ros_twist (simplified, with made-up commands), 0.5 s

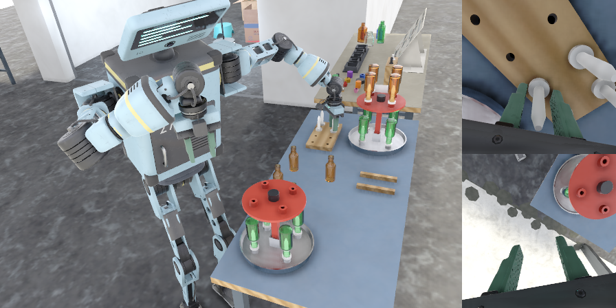R 455 -126 454, 1 0 -100, 26 97 0, 46. L 111 746 48, 1 0 -100, -92 39 -1, 32. Base. Camera 1230 -495 995, -72 43 -54, 56 82 -11

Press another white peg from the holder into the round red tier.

right_twist: {linear: {x: 0.000, y: 0.000, z: 0.000}, angular: {x: 0.00, y: 0.00, z: 0.00}}
right_gripper: {position: 0.046}
left_twist: {linear: {x: 0.000, y: 0.000, z: 0.001}, angular: {x: 0.00, y: 0.00, z: 0.00}}
left_gripper: {position: 0.000}
cmd_vel: {linear: {x: 0.000, y: 0.000}, angular: {z: 0.000}}
